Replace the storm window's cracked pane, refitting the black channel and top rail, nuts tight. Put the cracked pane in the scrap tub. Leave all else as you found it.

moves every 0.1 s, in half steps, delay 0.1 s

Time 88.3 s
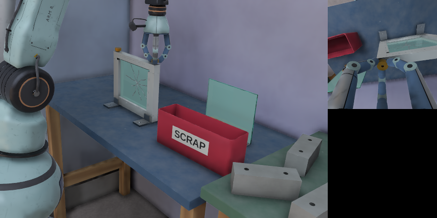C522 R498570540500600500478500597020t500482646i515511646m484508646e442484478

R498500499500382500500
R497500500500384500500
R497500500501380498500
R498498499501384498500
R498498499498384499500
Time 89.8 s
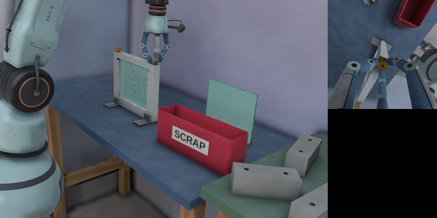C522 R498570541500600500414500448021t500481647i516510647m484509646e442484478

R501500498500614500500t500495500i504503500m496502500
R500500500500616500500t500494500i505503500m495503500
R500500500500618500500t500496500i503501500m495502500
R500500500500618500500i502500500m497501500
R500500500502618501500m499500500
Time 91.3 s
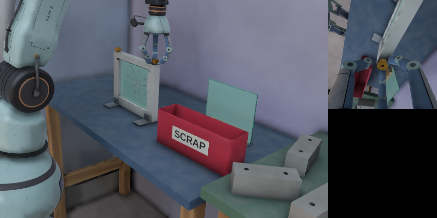C522 R498570540500600500593500537035t500474647i522512647m478512646e442484478

R500500500502620501500
R500500500499620502500
R500500500499618502500
R500500500500618500500
R500500500500618500500
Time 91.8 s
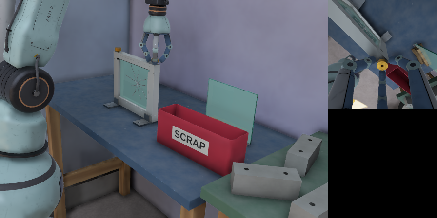C522 R498570540500600500573500432035t500474647i522512647m478512646e442484478

R500500500500618500500
R500500500500618500500t500506500i496498500m504498500
R500500500500618500500
R500500500500610500500i496497500
R500500500500564500500t500506500i496497500m504498500
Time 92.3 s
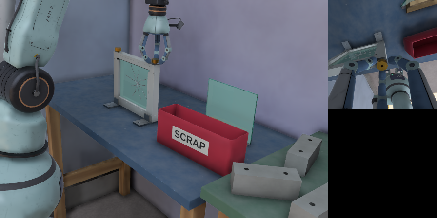C522 R499570540500600500471500404027t500479647i519511647m481511646e442484478

R500500500500510500500t500501500i496497500m504498500
R500500500500452500500i495498500m504498500
R498500499500406500500t500504498i496498498m503498499
R500500500500384500500t500509496i492495495m508496496
R500500500500380500500t500513494i488491492m513494493
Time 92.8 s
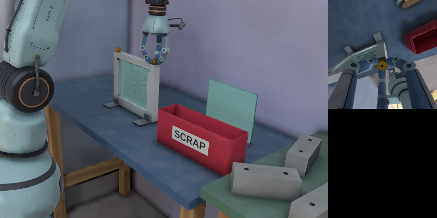C522 R498570540500600500501500400023t500480647i516510647m483509647e442484478

R500500500501382498500t500513494i487491492m513494493
R500500500501382498500t500512495m513495493
R500500500500382500500i488491493
R500500500498382499500i488490493
R501498498500382500500
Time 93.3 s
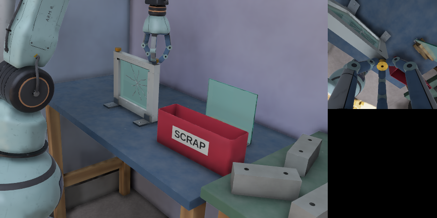C522 R498570541500600500591500458020t500482646i515510646m484509646e442484478

R500498497500384500500
R500500500500382500500
R500500500500382500500
R500500500501384498500
R500500500501382498500
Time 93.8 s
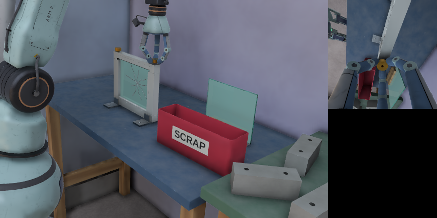C522 R498570540500600500578500562020t500482647i516509646m484509646e442484478

R500498500498380499500
R500500500498382499500
R500500500500382500500
R500498500500380500500
R500500500500380500500
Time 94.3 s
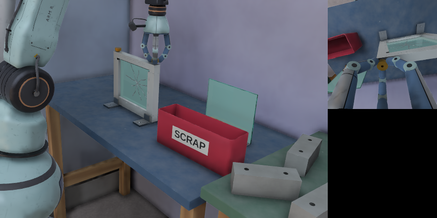C522 R498570540500600500478500598020t500482647i516509646m484509646e442484478

R500500500500382500500
R500500500501384498500
R500500500501384498500
R500498500500380497500
R500498500498384499500
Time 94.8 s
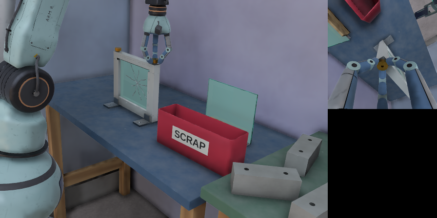C522 R498570540500600500403500523020t500482647i516509646m484509646e442484478

R500496500500384500500
R500496500500390500500
R500496500501432498500
R500498500501476498500
R500500500500496500500
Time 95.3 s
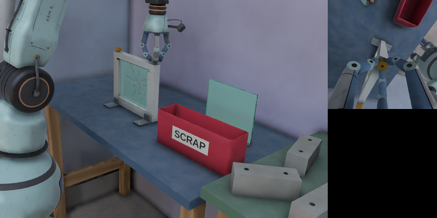C522 R498569541500600500419500441020t500482647i516509646m484509646e442484478

R500500500
R500498500
R500488500i488490493m511493495
R500478500500504500500
R508470506500518500500
